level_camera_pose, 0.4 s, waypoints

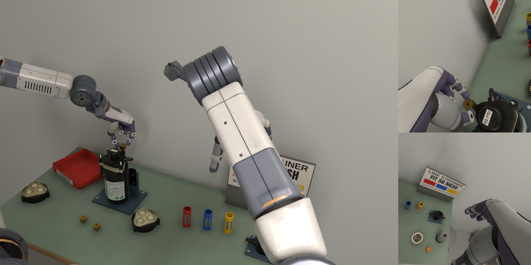R 91 402 591, 0 100 0, 67 0 74, 96, tips 15 -12 123, 21 106 124, 4 106 125, -13 107 122, -28 104 102. L -209 660 1004, -1 100 -1, -88 -1 -48, 11, tips 16 -28 124, 17 -64 125, 6 -45 63, -10 -43 56, -22 -42 51. Camera 875, 3 52 86, 100 -6 0
R523600398500600500567500574096t500500500i500500500m500500500r500500500l500500500 L448665501499600499412499452011t500500500i500500500m500500500r500500500l500500500

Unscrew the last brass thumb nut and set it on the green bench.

L448665501500600500400500507010m500501502r500501502l500501501
